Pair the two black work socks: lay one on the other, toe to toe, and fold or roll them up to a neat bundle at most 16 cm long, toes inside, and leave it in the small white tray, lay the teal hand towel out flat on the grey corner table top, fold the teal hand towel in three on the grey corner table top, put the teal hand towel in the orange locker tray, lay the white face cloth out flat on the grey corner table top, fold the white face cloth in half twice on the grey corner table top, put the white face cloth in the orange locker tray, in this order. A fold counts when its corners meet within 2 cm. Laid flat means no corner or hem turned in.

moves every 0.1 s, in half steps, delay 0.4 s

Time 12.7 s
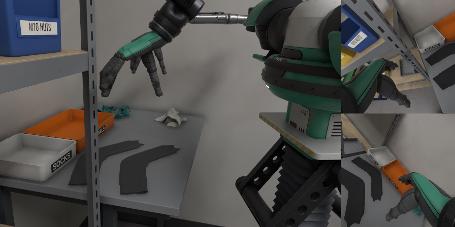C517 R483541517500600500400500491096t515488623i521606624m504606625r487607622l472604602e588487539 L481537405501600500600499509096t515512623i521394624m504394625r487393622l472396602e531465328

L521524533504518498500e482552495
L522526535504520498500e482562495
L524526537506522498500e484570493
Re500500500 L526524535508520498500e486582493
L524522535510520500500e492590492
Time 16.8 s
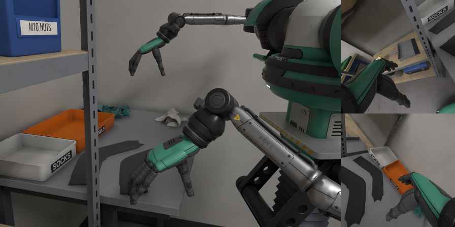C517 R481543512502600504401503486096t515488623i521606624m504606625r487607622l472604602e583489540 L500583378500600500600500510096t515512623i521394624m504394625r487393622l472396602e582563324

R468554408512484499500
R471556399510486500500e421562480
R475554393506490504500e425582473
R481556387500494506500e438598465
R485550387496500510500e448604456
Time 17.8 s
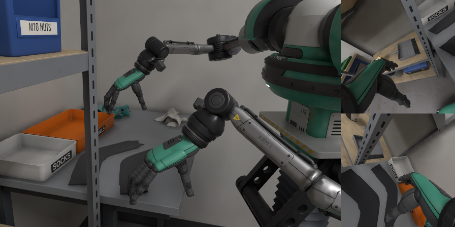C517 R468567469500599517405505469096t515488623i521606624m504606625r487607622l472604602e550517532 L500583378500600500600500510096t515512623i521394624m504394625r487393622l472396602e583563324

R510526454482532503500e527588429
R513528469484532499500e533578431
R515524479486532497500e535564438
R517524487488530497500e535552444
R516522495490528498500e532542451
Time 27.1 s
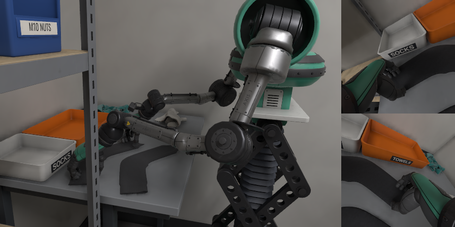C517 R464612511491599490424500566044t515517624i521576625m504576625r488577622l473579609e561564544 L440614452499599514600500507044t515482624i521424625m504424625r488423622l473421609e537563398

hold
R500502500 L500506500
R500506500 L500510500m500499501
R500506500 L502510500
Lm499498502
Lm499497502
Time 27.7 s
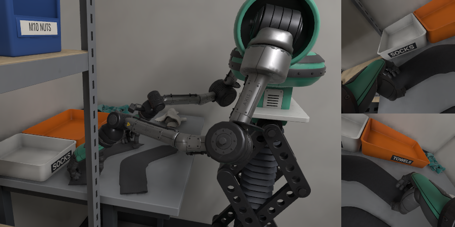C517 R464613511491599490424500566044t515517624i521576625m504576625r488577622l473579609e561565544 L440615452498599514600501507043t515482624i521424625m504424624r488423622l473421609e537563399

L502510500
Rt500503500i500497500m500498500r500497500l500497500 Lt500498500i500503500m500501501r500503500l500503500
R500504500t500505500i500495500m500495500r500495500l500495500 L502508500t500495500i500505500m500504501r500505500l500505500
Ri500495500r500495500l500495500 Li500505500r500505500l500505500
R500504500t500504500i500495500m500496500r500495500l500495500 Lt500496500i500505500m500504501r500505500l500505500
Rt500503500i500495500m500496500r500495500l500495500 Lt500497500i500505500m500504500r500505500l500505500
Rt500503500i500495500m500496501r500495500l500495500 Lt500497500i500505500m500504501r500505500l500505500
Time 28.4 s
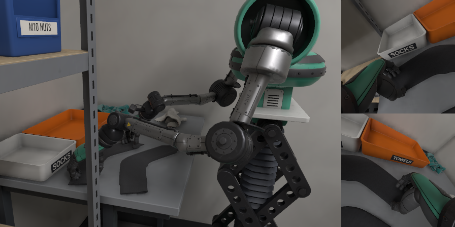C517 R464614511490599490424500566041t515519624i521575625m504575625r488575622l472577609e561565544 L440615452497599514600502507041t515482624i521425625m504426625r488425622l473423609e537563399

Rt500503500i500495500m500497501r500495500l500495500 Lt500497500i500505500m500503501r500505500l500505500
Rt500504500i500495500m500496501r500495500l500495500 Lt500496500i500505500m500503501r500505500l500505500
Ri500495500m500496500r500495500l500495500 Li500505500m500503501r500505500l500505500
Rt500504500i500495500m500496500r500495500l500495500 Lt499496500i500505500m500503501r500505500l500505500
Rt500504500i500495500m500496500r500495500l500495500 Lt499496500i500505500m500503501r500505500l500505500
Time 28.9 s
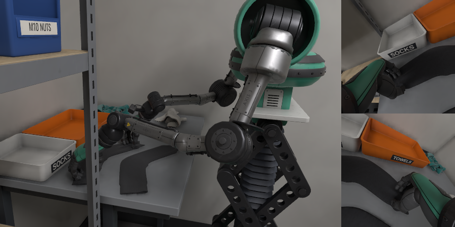C517 R464614511490599490424499566028t515524624i521567625m504567625r488567622l472569609e561565544 L440615452498599514600501507027t515476624i521433625m504433624r488433622l472431609e537563399

Rt499504500i500495500m500497501r500495500l500495500 Lt500496500i500506500m500503501r500505500l500505500
Rt499504500i500494500m500497501r500495500l500495500 Lt500496500i500506500m500503501r500505500l500505500
Rt500504500i500494500m500497501r500494500l500495500 Lt500496500i500506500m500503501r500505500l500505500
Rt500505500i500494500m500496501r500494500l501495500 Lt500495500i500506499m500503501r500505500l500505500
Rt500505500i500494499m500496500r500494500l501494500 Lt500495500i500507499m500503501r500505500l501506500
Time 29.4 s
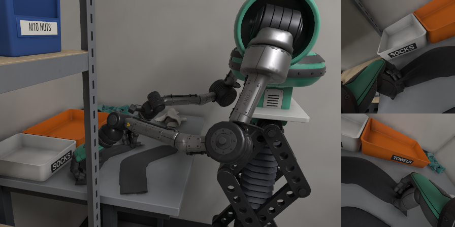C517 R464614511491599490424500566015t516530624i521559626m504560624r488559622l472560609e561565544 L440615452498599514600501507014t515470624i521441626m504440624r488440622l472440609e537563399

Rt500505500i500493498m499496500r500494500l500494500 Lt500494500i500506499m500503501r500505500l501506500
Rt500505500m499496501 Lt500493500m500503501r500505500
Rt500506500i500497499m500497501 Lt500497499m500503501r500504500
R500504500t500507499m500496500 Li500502500m500504501
Rt500509499m500496500 Li500502499m500504500
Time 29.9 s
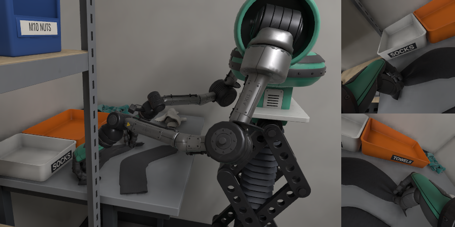C517 R464614511491599490424500566002t515536624i521551626m505554625r488551622l472553609e561565544 L440615452498599514600501507004t515466625i521448626m504447624r488447622l472447609e537563399

Rt500506499i499499500m501500500 Lt501480494i499508497m500501499
Rt502521492i499491497m501496498 Lt503466487i498515494m500503497
Rt504534484i498484493m501492496 Lt505456478i497520490m500507495
Rt505540477i497481490m501489494
hold
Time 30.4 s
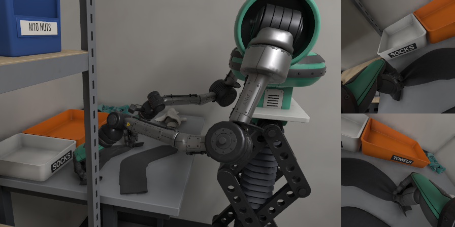C517 R464614511491599490424500566000t515538626i521549625m504549625r488547622l472549609e561565544 L440615452498599514600501507001t515468625i521452625m504452625r488453622l473451609e537563399

Rt505539478
Li497522489
hold
hold
R504476498 L504478498
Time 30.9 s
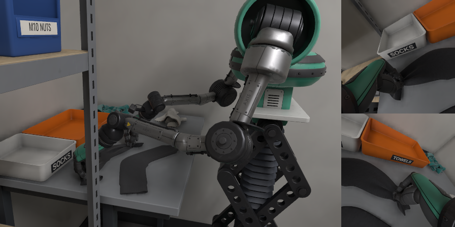C517 R464614511491599490424500566000t517541625i522548625m508550626r488547622l472549609e561565544 L440615452498599514600501507000t515464625i522450626m502451624r488453622l473451609e537563399

R506448498 L508450496e499494482
R508430498 L510430496e497490478
R514428499 L514426497
R522422495e497494514 L522422497
R530420493e497496512 L530420493
R538418492e500498510 L540420492
R543424490 L543424490
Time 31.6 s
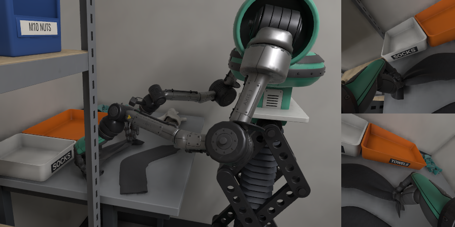C517 R465604511491599490424500565000t517541625i522548625m508550626r488547622l472549609e561564545 L442605451499599514600500507000t515464625i521450626m502451624r488453622l473451609e537562395

R530450493 L530450493
R512480497 L512478497
hold
hold
hold
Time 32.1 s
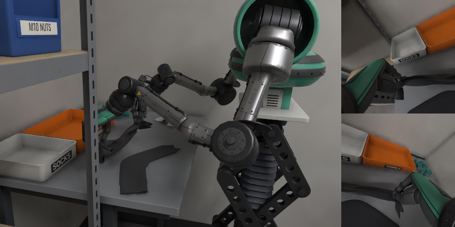C517 R473586509490599490424500565000t517541625i522548625m508550626r488547622l472549609e562564548 L450587449498599514600501507000t515464625i521450626m502451624r488453622l473451609e539561390

hold
hold
hold
hold
hold
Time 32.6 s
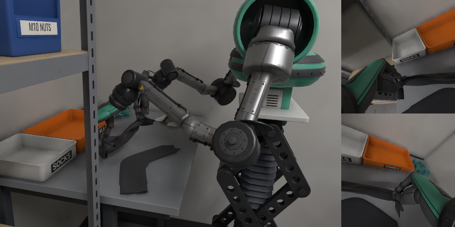C517 R475583509491599490424500565000t517541625i522548625m508550626r488547622l472549609e561564547 L451584449499599514600500507000t515464625i521450626m502451624r488453622l473451609e539560390

hold
R518526497 L524526495
R536554492 L549552490
R547572488 L563568487
R547568488 L563564487
R549564488 L561562487
R551558488e543506512 L559556489
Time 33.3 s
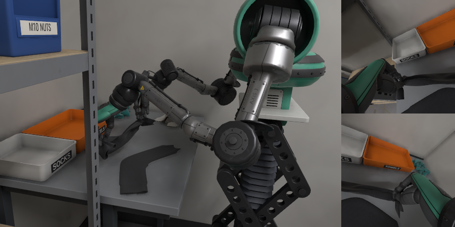C517 R477587508491599490424500565000t517541625i522548625m508550626r488547622l472549609e565565548 L454588448499599514600500507000t515464625i521450626m502451624r488453622l473451609e544561388

R553550488e541502512 L557548489e551488476
R553540488e540502510 L557540489
R549534488e536502506 L551534488
R541528490 L541530490
R524518495 L522518495
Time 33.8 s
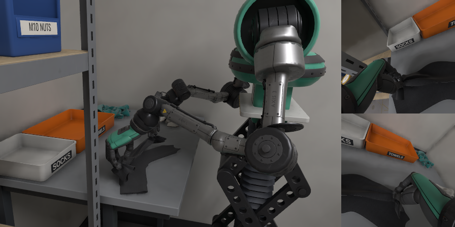C517 R489603505491599490424500565000t517541625i522548625m508550626r488547622l472549609e577567550 L470603445499599514600500507000t515464625i521450626m502451624r488453622l473451609e560560382

hold
hold
hold
L500500500498500500500
hold
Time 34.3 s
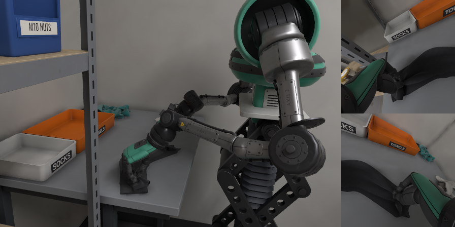C517 R499610503491599489424500565000t517541625i522548625m508550626r488547622l472549609e583568551 L479610443499599515600500507000t515464625i521450626m502451624r488453622l473451609e567558379

hold
R500500500
hold
hold
hold
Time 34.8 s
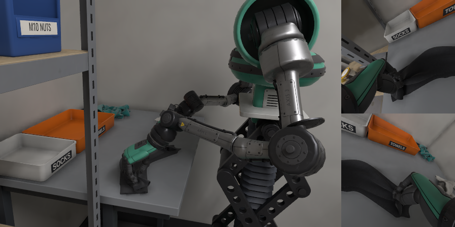C517 R499610503491599489424500565000t517541625i522548625m508550626r488547622l472549609e583568551 L479610443499599514600500507000t515464625i521450626m502451624r488453622l473451609e567558379

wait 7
Rt503533482i497485493m497491495r499503500l499503501 Lt504464483i498518492m503504498r499497501l499497501
R502500500t500510494i499502499m497505499r499514502l497513502 L502500498t502487494i500498499m502491501r498487502l496485502
Rt499481500i500524502m498520501r498530501l498526502 Lt500514500i500475502m499473502r498471502l498471501
Rt501471501i500531500m499530499r499529500l502531499 Lt500527500i500471500m500471501r499471500l501471499
Rt500469501i499522500r501519498 Lt499530501i499477499m501479500r501483498
Rt500483500i499513499r502509498 Lt500515500i500489498r502491498l502491498
Li500496499
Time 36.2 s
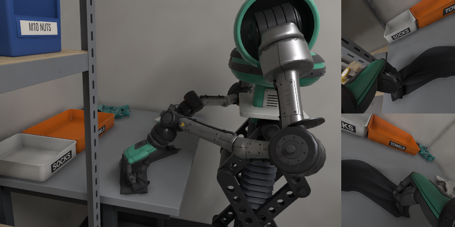C517 R499610503491599489424500565000t515541623i522555626m505558626r486563624l469563612e583568551 L479610443499599514600500507007t516462623i521442627m504439626r486438624l469435612e567558379

hold
Lt500499500
Ri500501500 Lr500499500
hold
L502500500
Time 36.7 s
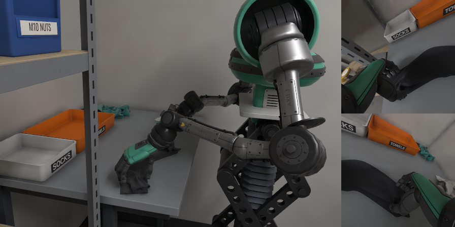C517 R499610503491599489424500565056t515511625i521581626m504582625r488583621l472584610e583568551 L479610443499599514600500507056t515489625i521418625m504418626r487418622l472415609e567558379

R502498498
L502498500
R504500498 L502498500
hold
R502500500 L502500500
R502498500 L502500500
L504500498
R504500500
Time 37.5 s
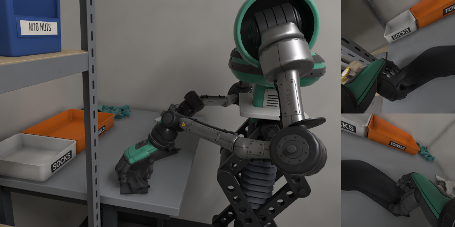C517 R499610502491599489424500565057t515511625i521582626m504582625r488583621l472584610e584568551 L480610443499599514600500507056t515489625i521418625m504418626r487417622l472415609e568558379

R502486498 L502482500
R500458496 L502454502
R494446496500494500500 L502444502500504500500
R488458493502480500500 L500456500498512500500
R484476491504468500500 L500472500498518500500
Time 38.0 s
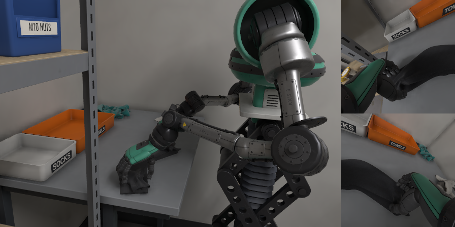C517 R500610502491599489424500565057t515511625i521582626m504582625r488583621l472584610e584568551 L481610442499599514600500507056t515489625i521418625m504418626r487417622l472415609e568557378

R485488487504462500500e481486531 L500480502498520502500
R483492487504462500500 L500484502496520502500
R483492487504460500500 L500486502496520500500
R483492487502460500500 L500486502496522500500
R483492485502460500500 L500484502498522502500
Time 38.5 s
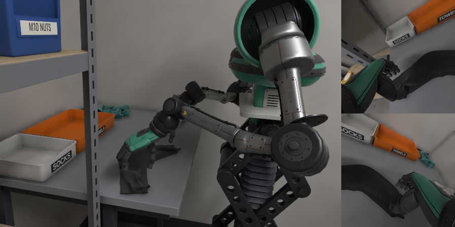C517 R498601501492599490417499556057t515511625i521582626m504582625r488583621l472584610e581567553 L481600442500599513600500500056t515489625i521418625m504418626r487417622l472415609e566555375

R483492485504460500500 L500484502498522502500
R481492485504460500500 L502486500496520500500
R481494487502460500500 L502486502496522500500e477474475
R481494487502462500500 L502486502496522502500e479472475
R483494485502462500500 L500486502498522502500
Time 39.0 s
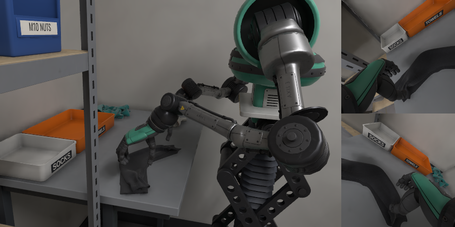C517 R494599497496600491403498524057t515511625i521582626m504582625r488583621l472584610e576563560 L481597443500600510598501482056t515489625i521418625m504418626r487417622l472415609e562550369

R483492485504460500500 L500486502498520502500
R483492485504460500500e467476519 L500486500496520500500
R481492485502460502500e465476518 L502484502496522500500
R481492485502460500500 L502484502498522500500
R483494485502460500500 L502486502498520502500
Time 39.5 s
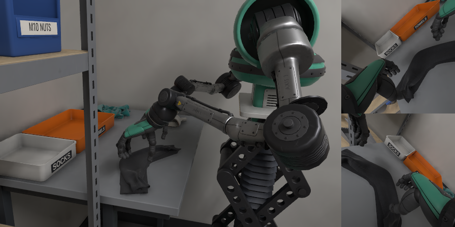C517 R490598494498600494401498489057t515511625i521582626m504582625r488583621l472584610e570559564 L482593443501600507593502463056t515489625i521418625m504418626r487417622l472415609e557544364

R483492485504460500500 L500486502496520502500
R485492485504460500500 L500486502496522502500
R483492485504460500500 L502486502498522500500
R483492483502460500500 L502486500498522500500
R487494487502470500500 L500488500498516500500
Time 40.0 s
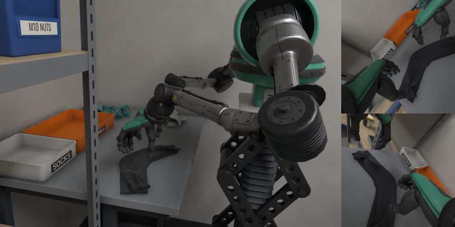C517 R485596490500600497411498455057t515511625i521582626m504583625r488583621l472584610e561554568 L482590443501600504585501447056t515489625i521418625m504418626r487417622l472415609e552537360

R492496494500484500500 L500494500498508500500
hold
hold
hold
hold
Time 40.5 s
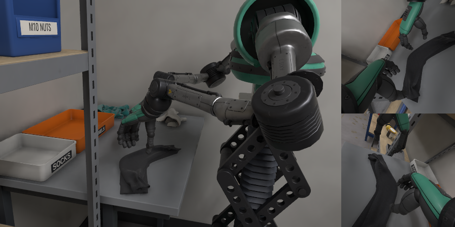C517 R481594486500600500431500427057t515511625i521582626m504583625r488583621l472584610e552549568 L482586443500600500573500432056t515489625i521418625m504418626r487417622l472415609e548531357

R496518496500486500500i500501500m500501501r500501500l500501500
R492538490500470500500
R489548485500462500500
R489548485500464500500
R493548488500472500500
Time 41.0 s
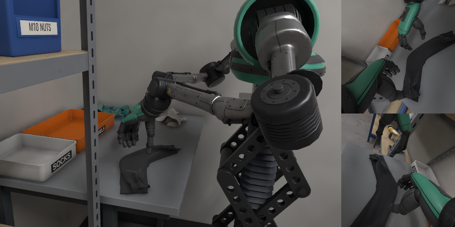C517 R481594486500600500432500427057t515511625i521582626m504583625r488583621l472584610e552549568 L482586443500600500573500432056t515489625i521418625m504418626r487417622l472415609e548531357

R496548492500482500500
R500548496
R502546500
R502530500
hold
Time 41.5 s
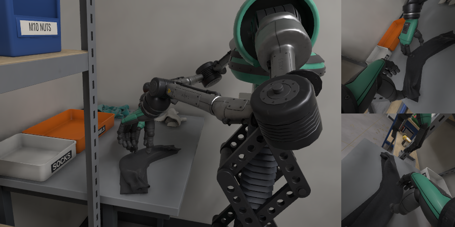C517 R478607483500600500456501410058t515511625i521583626m504584626r488584621l472586610e546549562 L482586443500600500573500432056t515489625i521418625m504418626r487417622l472415609e548531357

R500502502500500500500
hold
Rt500499500
R500504502m500500499
R500506502
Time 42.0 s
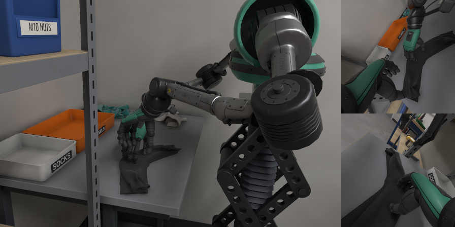C517 R478614483500600500458500409057t515511625i521583626m504583626r488584621l472585610e547551560 L482586443500600500573500432056t515489625i521418625m504418626r487417622l472415609e548531357

R500510500
Ri500501500
Rm499501501
Ri500502500
Rt499501500
Rt500503500i500498500m500498501r500497500l500499500
Rt500505500i500495500m500495501r500495500l500497500
R502506504m500495500r500495500l500497500
Rt500505500i500495500m500495500r500495500l500497500
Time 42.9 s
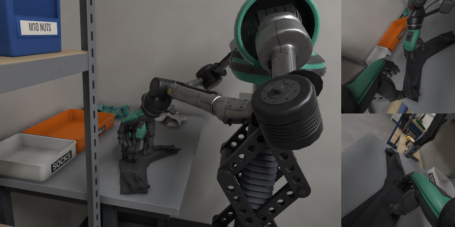C517 R478614483500600500458500409058t515509625i521582625m504583625r488584621l472585610e547551560 L482586443500600500573500432056t515489625i521418625m504418626r487417622l472415609e548531357

Rt500505500i500495500m500495500r500495500l500497500
Ri500495500m500495500r500495500l500497500
Rt500505500i500495500m500495500r500495500l500497500
Rt500505500i500495500m500495500r500495500l500497500
Rt500505500i500495500m500495500r500495500l500497500
Rt500505500i500495500m500495500r500495500l500497500
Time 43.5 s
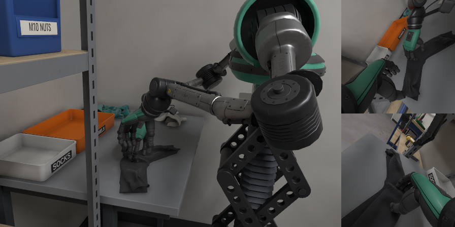C517 R478614483500600500458500409047t515514625i521576625m504576625r488576621l472580610e547551560 L482586443500600500573500432056t515489625i521418625m504418626r487417622l472415609e548531357

Rt500506500i500495500m500496500r500495500l500497500
Rt500506500i500495500m500496500r500495500l500497500
Rt500506500i500495500m500496501r500495500l500496500
Rt500507500i500495500m500496501r500495500l500496500
Rt500507500i500494500m500495500r500495500l500496500
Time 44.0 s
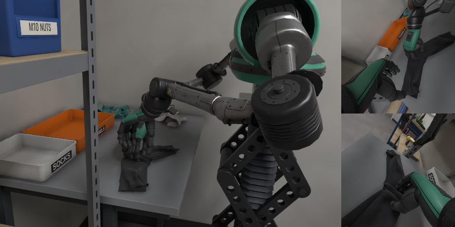C517 R478614483500600500458500409035t515518625i521569625m504568625r488567621l472575610e547551560 L482586443500600500573500432056t515489625i521418625m504418626r487417622l472415609e548531357

R500508502t500507500i500494500m500494500r500495500l500495500
Rt501507500i500494500m500495500r500495500l500494500
Rt501508499i500494500m500495500r500495500l500494500
Rt501508499i500493500m500495500r500495500l500494500
Rt500508499i500493499m500495500r500495500l500493500
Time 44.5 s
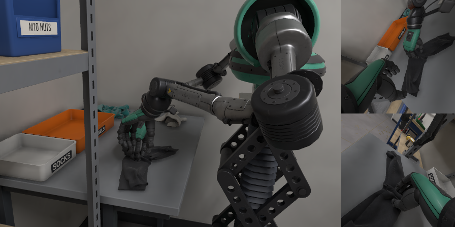C517 R478614483500600500458500409020t514526625i521561626m504561625r488560622l472569610e547551560 L482586443500600500573500432056t515489625i521418625m504418626r487417622l472415609e548531357

Rt500503499i500491498m500494499r500495500l501493499
Ri500496499m500494499r500494500l501493499
Rm500494499l500494500
Rt501505499i500497499m500498499l500495500
Rt502519495i499490496m501496498l500495500
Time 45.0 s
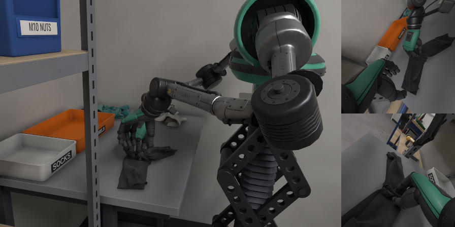C517 R478614482500600500458500409009t514530625i521554626m504554626r487552622l472559610e547551560 L482586443500600500573500432056t515489625i521418625m504418626r487417622l472415609e548531357

Rt504533488i499482493m501493496
Rt506542480i498477489m501490494
Rm501489494
Rt506541480i500477489
Rm501489494
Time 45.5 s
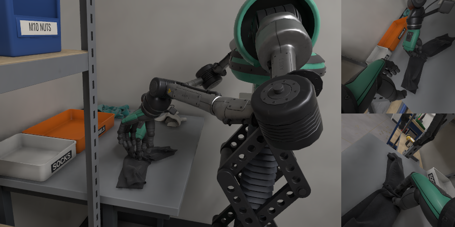C517 R478614483500600500458500409005t514531625i519551626m504551625r487548622l472549609e547551560 L482586443500600500573500432056t515489625i521418625m504418626r487417622l472415609e548531357

R502502502m501488494
R502480500t505541480
R498452496
R492428490498500500500
R491416484494500502500
R489408473490500502500
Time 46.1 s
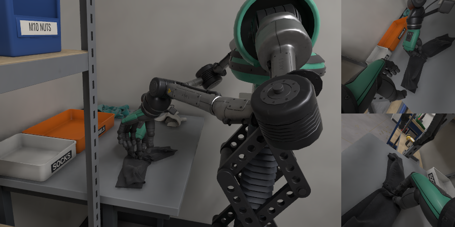C517 R478614483500600500458500409003t515532625i522550626m504551625r487549623l472549609e547551560 L482586443500600500573500432056t515489625i521418625m504418626r487417622l472415609e548531357

R484398465486500503500e478478501
R484394459482500503500e476478497
R487400467482500503500t505541480
R508444502486500503500
R526492541492500502500
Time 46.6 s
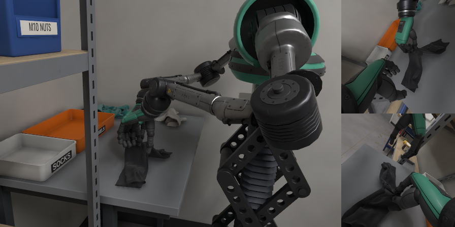C517 R476597479499600497458496410003t515532625i522550626m507551626r487549623l472549609e544547562 L482586443500600500573500432056t515489625i521418625m504418626r487417622l472415609e548531357

R537530568496500500500t505541480
R535544576
R528552577
R520552577
R514550579
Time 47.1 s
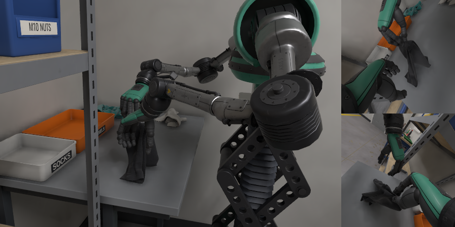C517 R477580478496599484458484411003t515532625i522550626m507551626r487549623l472549609e547545568 L482586443500600500573500432056t515489625i521418625m504418626r487417622l472415609e548531357

R512550579500498500500
R513550573500492500500
R513548565500484502500
R511544557502476504500
R512542553502470504500
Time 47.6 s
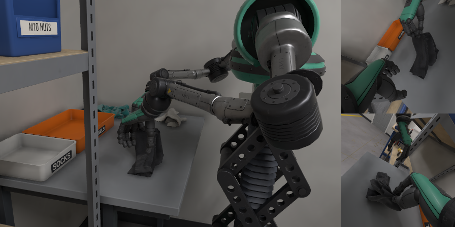C517 R483592498496599483458483411003t515532625i522550626m507551626r487549623l472549609e560544579 L482586443500600500573500432056t515489625i521418625m504418626r487417622l472415609e548531357

R510542549502468504500
R510540545502470504500
R507526530500480504500
R503508512500492502500
hold
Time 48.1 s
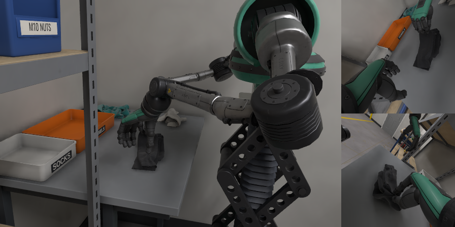C517 R486603512496599483473483405003t516532625i522550626m507551626r487549623l472549609e564544580 L482586443500600500573500432056t515489625i521418625m504418626r487417622l472415609e548531357

hold
R500500500
hold
Rt503540481 Lt500501500m500499500
Rt502535484i497482491m497491495r500502500l499503501 Lt500506500i500494500m500494500r500494500l501497500
